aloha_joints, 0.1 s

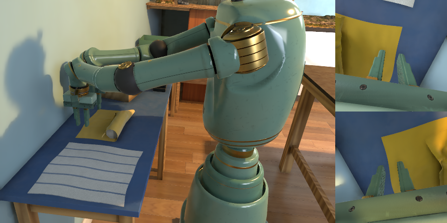R joints 72 0 -56 45 81 -111 -18, 616 -69 43, 1 -2 -100, -100 1 -1, 24. L joints 80 5 -79 47 99 -99 -19, 613 74 39, 0 0 -100, 100 -1 0, 24. Torso joints 265. Base. Camera 212 940 555, 8 -89 -44, -99 -12 6
[1.394, 0.086, -1.380, 0.817, 1.728, -1.730, -0.323, 0.22, 1.256, 0.001, -0.971, 0.790, 1.422, -1.936, -0.310, 0.22, 0.265, 0.000, 0.000, 0.000]

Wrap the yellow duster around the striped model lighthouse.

[1.387, 0.079, -1.381, 0.802, 1.717, -1.716, -0.335, 0.22, 1.249, -0.002, -0.975, 0.783, 1.410, -1.918, -0.320, 0.22, 0.265, 0.000, 0.000, -0.001]
